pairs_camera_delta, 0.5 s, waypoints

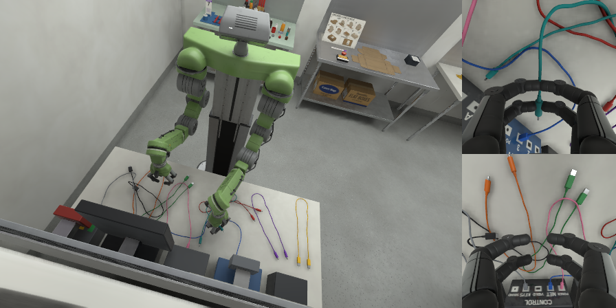R -346 133 1076, -15 61 78, 96 26 -3, 22, tips 18 -19 131, 18 19 131, -18 19 130, -18 -19 131. L -66 359 1055, -6 65 76, 73 -49 48, 0, tips 19 5 129, 18 -4 129, -18 -10 129, -18 11 129. Base. Camera 1124, 14 -57 -81

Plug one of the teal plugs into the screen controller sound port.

R: position x=+0 y=-1 z=+0 rotation rx=-0.1 ry=+0.0 rz=+0.0 grip=+1 index index_x=+0 index_y=+0 index_z=+0 middle middle_x=+0 middle_y=+0 middle_z=+0 ring ring_x=+0 ring_y=+0 ring_z=+0 | L: position x=+26 y=-145 z=-118 rotation rx=-26.3 ry=+19.1 rz=-10.5 grip=+1 thumb thumb_x=+0 thumb_y=-20 thumb_z=-17 index index_x=+0 index_y=+31 index_z=-31 middle middle_x=+0 middle_y=+31 middle_z=-27 ring ring_x=+0 ring_y=-32 ring_z=-27 | base forward=+0 left=+0 turn_left=+0.0
